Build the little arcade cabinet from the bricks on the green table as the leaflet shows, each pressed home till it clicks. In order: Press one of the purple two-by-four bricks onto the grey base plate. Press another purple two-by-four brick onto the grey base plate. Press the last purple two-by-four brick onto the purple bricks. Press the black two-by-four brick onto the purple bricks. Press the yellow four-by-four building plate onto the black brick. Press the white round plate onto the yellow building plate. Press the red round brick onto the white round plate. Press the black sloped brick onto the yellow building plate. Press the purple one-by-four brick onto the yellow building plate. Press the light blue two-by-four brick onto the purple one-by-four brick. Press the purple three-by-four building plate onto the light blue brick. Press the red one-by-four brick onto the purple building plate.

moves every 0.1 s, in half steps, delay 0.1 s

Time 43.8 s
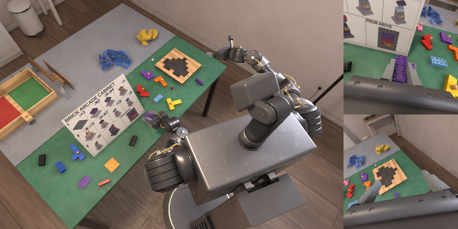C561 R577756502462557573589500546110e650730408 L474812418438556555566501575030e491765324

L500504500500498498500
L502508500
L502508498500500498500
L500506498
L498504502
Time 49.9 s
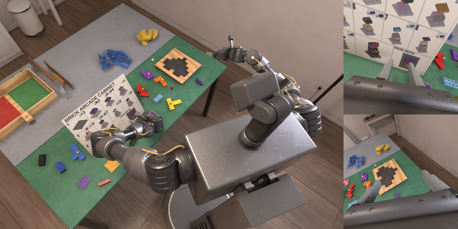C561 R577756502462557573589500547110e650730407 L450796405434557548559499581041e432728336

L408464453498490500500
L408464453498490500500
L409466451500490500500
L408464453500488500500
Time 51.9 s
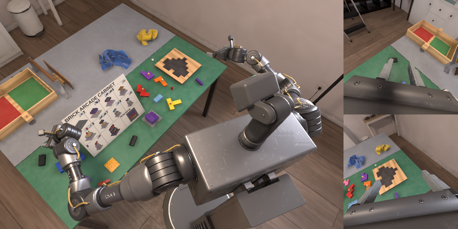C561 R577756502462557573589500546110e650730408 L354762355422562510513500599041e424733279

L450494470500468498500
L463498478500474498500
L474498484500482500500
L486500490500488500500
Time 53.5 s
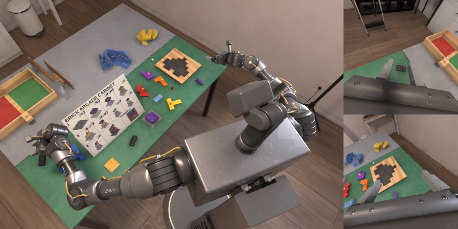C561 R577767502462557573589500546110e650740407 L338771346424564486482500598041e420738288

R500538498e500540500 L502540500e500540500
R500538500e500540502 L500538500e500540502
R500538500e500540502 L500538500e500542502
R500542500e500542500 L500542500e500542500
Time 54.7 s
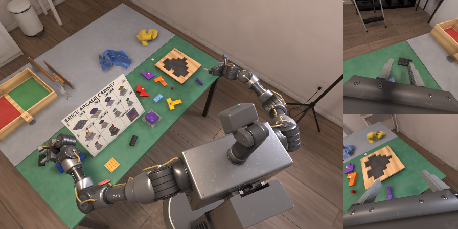C561 R577793502462557573589500546110e650766407 L338797346424564486482500598041e420765288

R502500500 L500500500
hold
hold
hold
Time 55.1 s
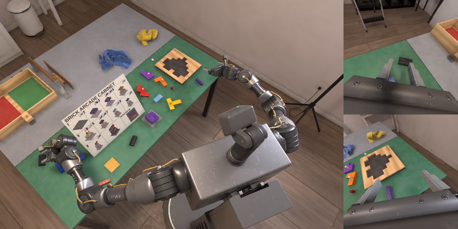C561 R577794502462557573589500546110e650768408 L338798346424564486482500598041e420767288

L492506499
L482512499
L472520499
L463526502500500500540
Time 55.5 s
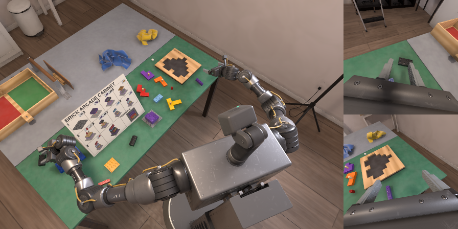C561 R577794502462557573589500546110e650768408 L336799346424564486482500598041e419766289

L456534507500500500540
L453538513500500500540
L459540516500500500529
L467536519
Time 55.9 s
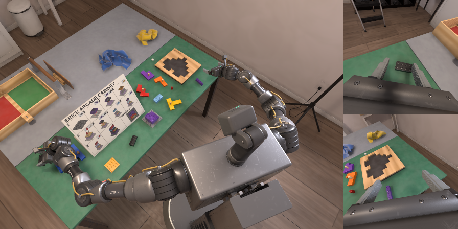C561 R577794502462557573589500546110e650768408 L327806347425564486481500598069e417762295

L477528516
L486520514
L495514507
L497506504
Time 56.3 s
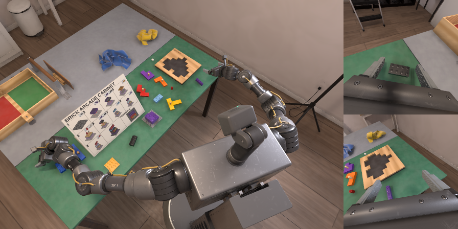C561 R577794502462557573589500546110e650768408 L321813350425564486481500598083e417760305

hold
hold
hold
hold
L502512500
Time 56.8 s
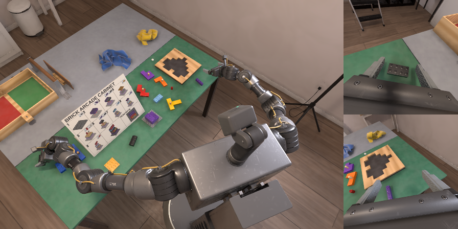C561 R577794502462557573589500546110e650768408 L321813351425564486482500598083e417760306

L502524500
L502530500
L500532500
L500524500
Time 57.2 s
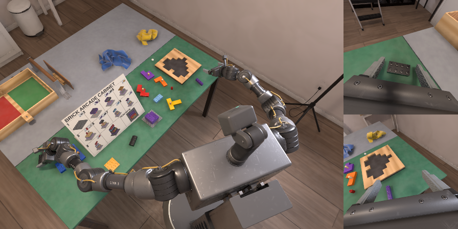C561 R577794502462557573589500546110e650768408 L321818351425564486482500598083e418761308

L500514500
hold
hold
L500500500500500500460
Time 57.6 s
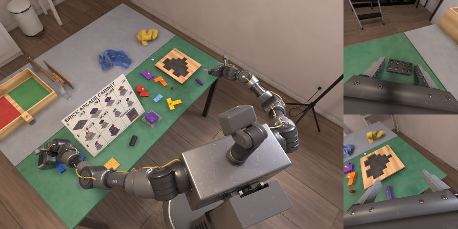C561 R577794502462557573589500546110e650768408 L321821351425564486482500598083e419762311

L500500500500500500460
L502500500500500500460
L500500498500500500460
L500500498500500500460
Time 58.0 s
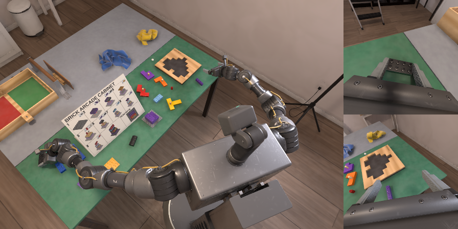C561 R577794502462557573589500546110e650768408 L321821351425564486482500598063e419762311

L500500500500500500490
L500500500500500500490
L500500500500500500490
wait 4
L502486500500502500500
L506472499500504498500
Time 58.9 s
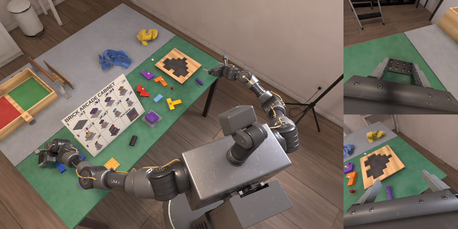C561 R577794502462557573589500546110e650768408 L321821351425564486482500598062e419762311

L513456494500510498500
L524444492500516500500
L538432490500524498500e497504404
L551428488500532498500
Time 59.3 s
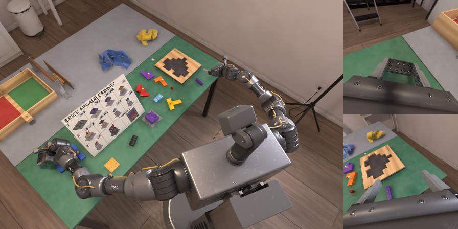C561 R577794502462557573589500546110e650768408 L324813350424564491489500599062e417761299

L559430487500538498500
L569434487500544498500
L576446492500546498500
L580454497498546498500e521508436
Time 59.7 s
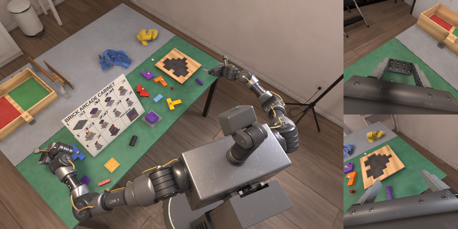C561 R577794502462557573589500547110e650768408 L337798348425565513516500599062e418762278

L584462506498546498500e520508451
L587468514498548498500e515502458
L592474521500548498500
L597478528500548498500
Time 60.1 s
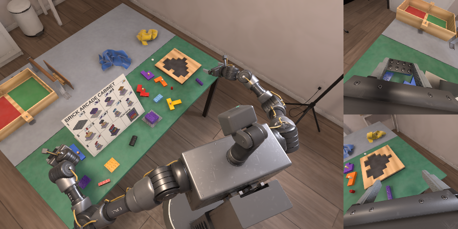C561 R577794502462557573589500546110e650768407 L355789349434565537549500587062e422763265

L600480533498548498500
L601482537498548498500
L603484541500548498500
L604484544500548498500e498498500
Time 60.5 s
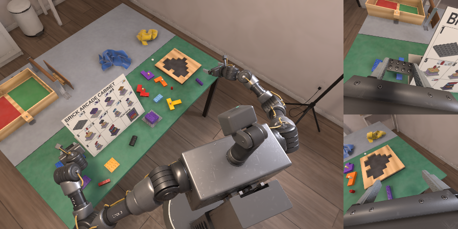C561 R577794502462557573589500546110e650768408 L376784355450566557576501565062e423761260

L608484544500548498500e488482500
L608486546500548498500e480466499
L610490548500548498500e478468509
L611490551500548498500e480480523
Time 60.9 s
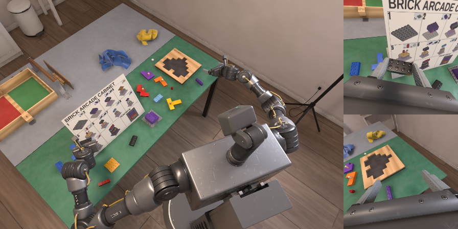C561 R577794502462557573589500546110e650768408 L399781364473566570593501536062e421757259

L613490555500550498500
L613492555500550498500
L614494557502548498500
L614496559502546498500e485512577
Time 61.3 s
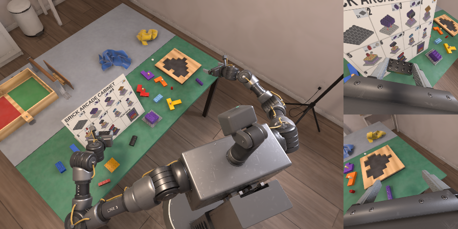C561 R577794502462557573589500546110e650768408 L423779375499567575600501501062e416753267

L611498565500546498500e494530598
L610502569500544498500e497524605
L607508574502540498500e505520608
L601514575502538498500e511520607
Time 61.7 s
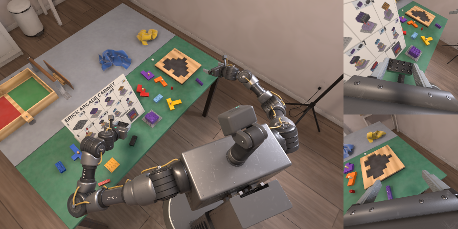C561 R577794502462557573589500546110e650768408 L447779389523566571595500469062e414757286

L595522578502532498500e521524607
L586530583502528498500
L577542584502524498500
L568554578500520500500
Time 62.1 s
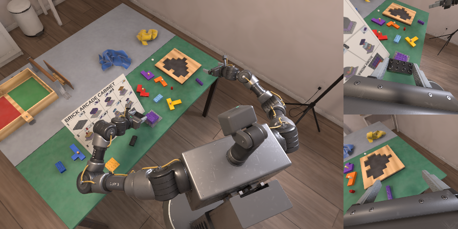C561 R577794502462557573589500546110e650768408 L465783403539565565586500449062e419762309

L558566568500514500500
L549576559502512500500
L534578542502508500500
L522574528502504500500
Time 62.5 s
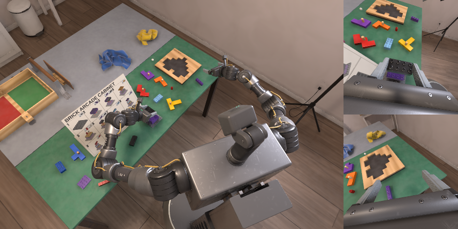C561 R577794502462557573589500546110e650768408 L480798420549565559577500436062e430771324

L512560516500502498500
L505546507
L502526502500500500500
L500514500
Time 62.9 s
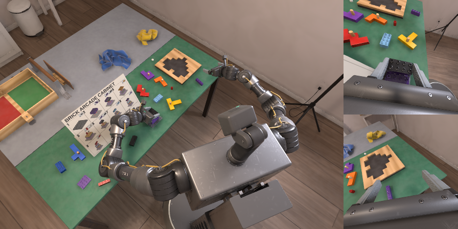C561 R577794502462557573589500546110e650768408 L483810424551564558575500434062e435776325

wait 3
L500500500
hold
hold
L498504498
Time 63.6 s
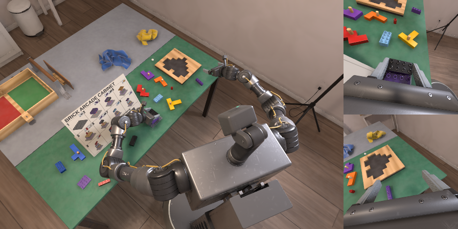C561 R577794502462557573589500546110e650768408 L483812424551564558575500434062e436776325

L497508495
L497508495502500500500
L498506498
L500504498
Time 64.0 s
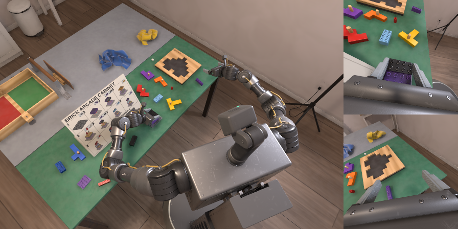C561 R577794502462557573589500546110e650768408 L483814424551564558575501434062e436777324

hold
L500502502
L497504504
L498510502498500502500
L498520498496500501500
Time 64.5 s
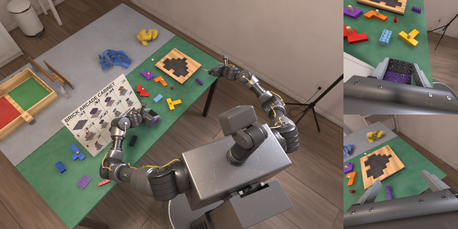C561 R577794502462557573589500546110e650768408 L482814424551563558575501434062e436777324

L498528498495500503500
L499536496493500503500
L499534496
hold
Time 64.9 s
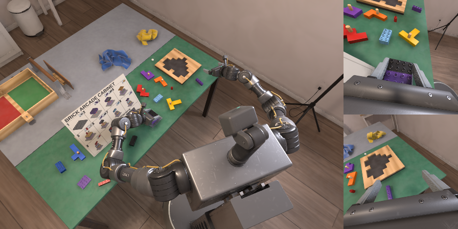C561 R578793501462557573589500546110e650768407 L482815424550564558575501434063e436777324

hold
hold
L498514498495500503500
L500500498498500502510
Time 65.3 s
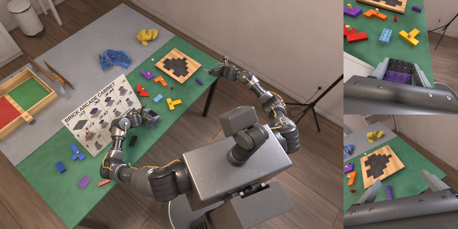C561 R578794501462557573589500546110e650768407 L482815424551563558575500434062e436777324

L500496498
L500496498500500500500
hold
hold
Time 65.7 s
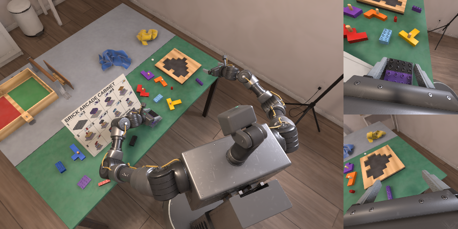C561 R577794502462557573589500546110e650768408 L482815424551563558575500434073e436777324

hold
hold
hold
L500490500
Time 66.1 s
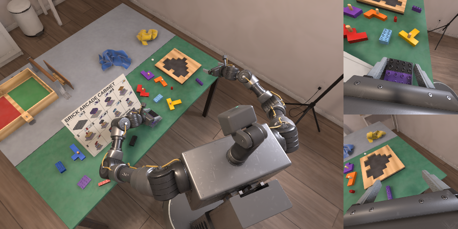C561 R577794502462557573589500546110e650768408 L482815424551564558575500434073e436777323

L500480498e500498502
L501468494e496496501
L506460487
L508452475
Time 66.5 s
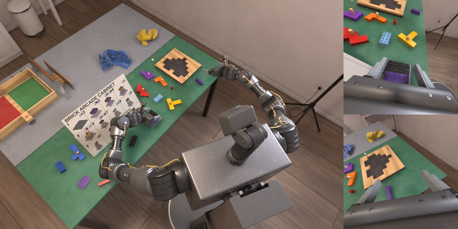C561 R577794502462557573589500546110e650768408 L483810423551564558575500434073e435777324

L510452461
L514462452
L515470448
L514480454
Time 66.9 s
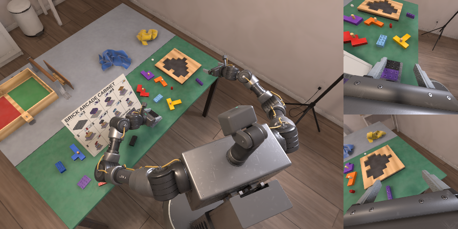C561 R577794502462557573589500546110e650768408 L485800414550564558575501434073e431774320

L512488465
L508494477
L504496487
hold
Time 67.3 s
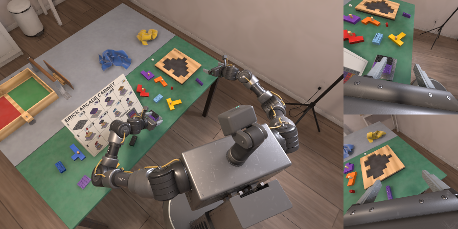C561 R577794502462557573589500546110e650768408 L487798407551564558575501434073e429774315

hold
hold
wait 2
B500500495
B500500485
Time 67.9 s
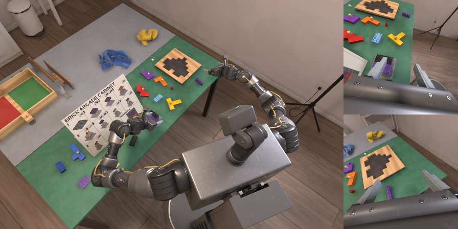C561 R577794502462557573589500546110e650768408 L487798407551564558575500434073e428773314

B500500472
R504500501 B500500461
R506500499500502500500 L504500501 B500500452
R504500499 B500500443
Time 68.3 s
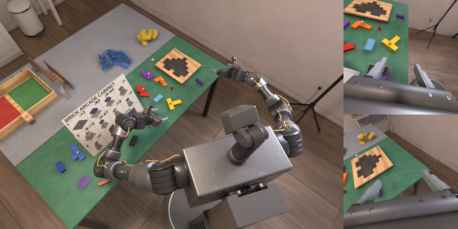C561 R596794500469557576593500538110e658768401 L498798414556564553569500427073e430773324

B500500435
R502500500 L502498500 B500500429
B500500425
R502500498 B500500423
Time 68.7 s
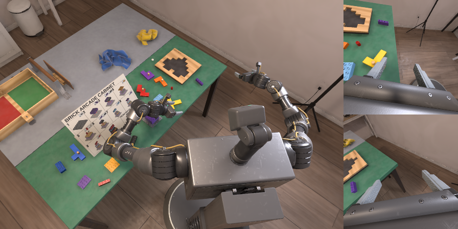C561 R637794489485557581598500518110e677768381 L523798425566564541553500415073e438774350

B500500422
B500500423
B500500424
B500500427
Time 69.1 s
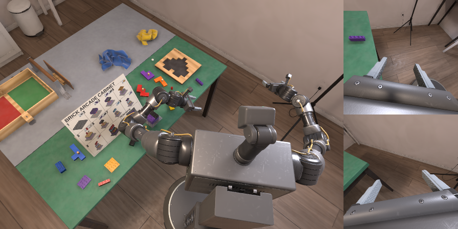C561 R680794467505557582600500494110e693768353 L554798431573564524531500405073e454774378

B500500433
B500500441
R498498502 L498500500 B500500450
B500500459
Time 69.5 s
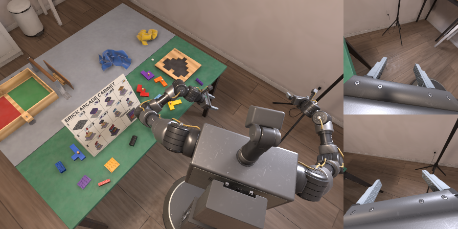C561 R710794442520557580597500475110e702768325 L580798431576564510512500401073e472774399

B500500469
R498500502 L498500500 B500500480
B501500491
R495500503 L496500501 B506500498
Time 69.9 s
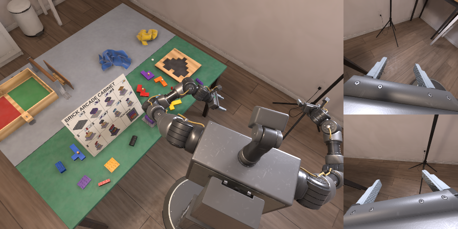C561 R721794430527557578595500468110e704768312 L590798429577564504504500400073e483774408

B516500501
B528500501
B539500500
B549500500
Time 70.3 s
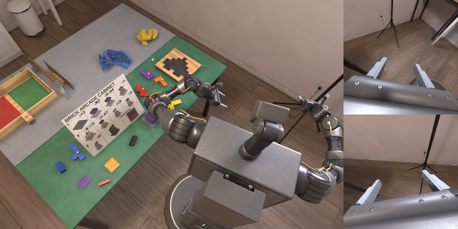C561 R725793437527557578594500467110e706768318 L594797437577563504504501400073e485773414

B557500500
B562500500
B563500500
B563500500
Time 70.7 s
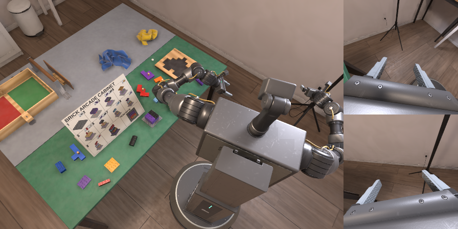C561 R736794460527557578594500467110e717768339 L605798460577564504504500400073e496773435

R500498498 B562500500
R500496498500498500500 B559500500
R500500500 B551500500
R498498498500500500500 B542500500
